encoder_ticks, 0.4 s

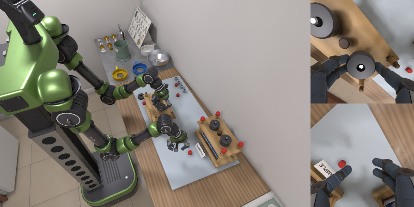R joints 14 5 121 -12 -87 -165, 500 -350 130, 0 0 -100, -85 53 0, 41, tips 0 -30 146, 12 29 147, -12 28 146. L joints -33 24 107 12 -94 165, 518 -89 202, -1 1 -100, 61 -79 -2, 48, tips 0 32 145, 12 -33 146, -12 -34 147. Torso joints 616. Base. Camera 230 -763 1085, 22 61 -76, 92 -38 -4
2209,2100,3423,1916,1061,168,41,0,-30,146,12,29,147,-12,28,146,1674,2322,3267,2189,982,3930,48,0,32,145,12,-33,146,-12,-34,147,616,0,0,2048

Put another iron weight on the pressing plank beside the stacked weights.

2209,2100,3423,1916,1061,168,42,0,-30,146,12,29,147,-12,28,146,1673,2288,3240,2189,1042,3918,33,0,8,137,12,-13,141,-12,-12,142,616,0,0,2048
